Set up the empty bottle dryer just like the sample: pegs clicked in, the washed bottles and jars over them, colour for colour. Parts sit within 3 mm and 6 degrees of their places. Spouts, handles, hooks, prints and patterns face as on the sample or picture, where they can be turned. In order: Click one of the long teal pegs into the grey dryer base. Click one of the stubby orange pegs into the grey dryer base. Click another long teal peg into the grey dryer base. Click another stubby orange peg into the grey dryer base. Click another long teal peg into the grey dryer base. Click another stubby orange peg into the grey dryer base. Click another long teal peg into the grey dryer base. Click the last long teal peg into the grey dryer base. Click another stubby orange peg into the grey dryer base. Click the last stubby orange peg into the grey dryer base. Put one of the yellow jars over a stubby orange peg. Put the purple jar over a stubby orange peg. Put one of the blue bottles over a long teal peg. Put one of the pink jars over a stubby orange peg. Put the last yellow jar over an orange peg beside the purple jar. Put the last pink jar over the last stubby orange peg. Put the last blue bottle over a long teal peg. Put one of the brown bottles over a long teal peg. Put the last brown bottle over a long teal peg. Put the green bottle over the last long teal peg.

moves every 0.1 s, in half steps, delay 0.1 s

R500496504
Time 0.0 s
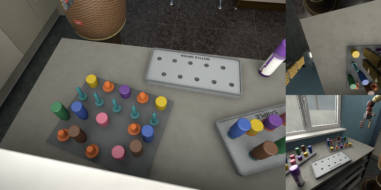C559 R410598407500600501593500464132e411472495

B500502500
B499508500
R500498502 B498516500
B496524500
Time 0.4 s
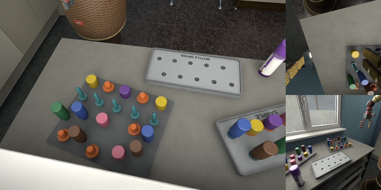C559 R412598406500600501593500464132e414472494

B495532500
B495539500
B494545500
B493550500
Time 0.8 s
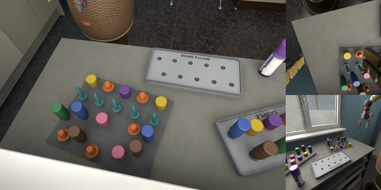C559 R428598402500600501593500464132e428472490

B493553500
B493555500
B493556500
B492556500
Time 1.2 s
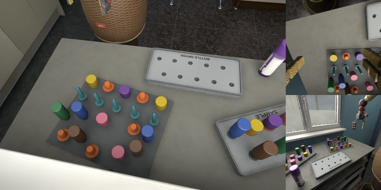C559 R450599397500600501593501464132e450472485

B493555500
B493552500
B494547500
B494541500
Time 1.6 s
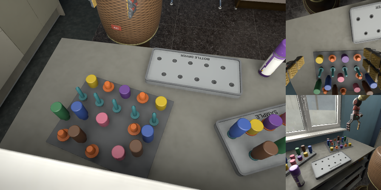C559 R471599392500600501593501464132e471472480

B495535500
B496528500
B497521500
B498512500
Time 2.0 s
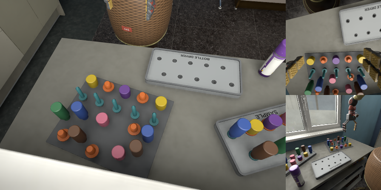C559 R482599389500600501593501464132e483472477

hold
hold
hold
hold
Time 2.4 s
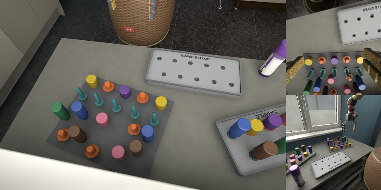C559 R483598389500600501593500463132e484472477

hold
hold
hold
hold
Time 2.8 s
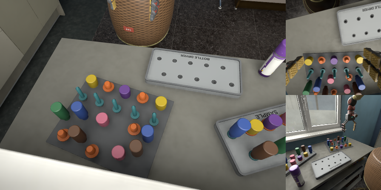C559 R484599389500600501593501464132e484472477

R502500482
R509504455500500500460
R519508426500500500460
R523510410498500500460
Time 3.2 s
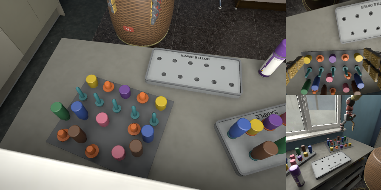C559 R485600380500600501593501463132e484474468

R524512402
R522510402498500498460
R522510402498500498460
R522510402496500500460
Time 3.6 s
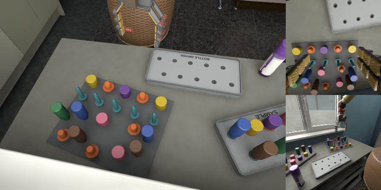C559 R490603359500600502593501463103e486480450

R524510400496500500460
R524510398496500500460
R524512398498500500460
R522512402498500500460
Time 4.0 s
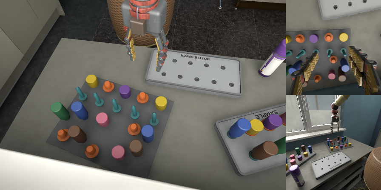C559 R495606338500600501593501463066e489490433

R521512412496500500464
R517514427
R510514451
R506516470
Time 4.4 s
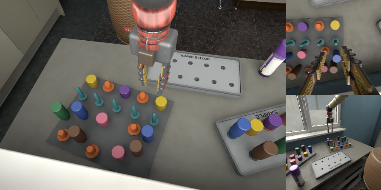C559 R499610322500600501593501463030e491500420

R501508488
hold
hold
hold
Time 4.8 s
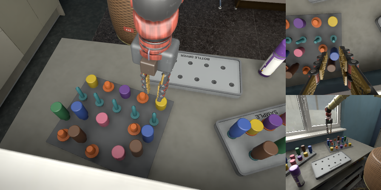C559 R499611320500600500593500463030e491501419

hold
hold
R498496504
R497494506
